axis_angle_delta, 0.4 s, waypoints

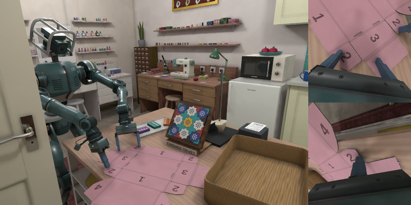R 702 -178 19, 40 6 -92, -91 15 -39, 0. L 667 2 18, 46 -30 -83, -55 -83 0, 100. Base. Camera 1398 -670 557, -60 74 -29, 78 62 -4

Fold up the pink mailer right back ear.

right position: -0.3 -0.2 1.0; rotation: -0.75 0.40 -0.53 0.1; gripper: 0.0
left position: -1.3 0.0 -1.0; rotation: 0.21 0.89 -0.40 1.2
base: 0.0 0.0 0.0
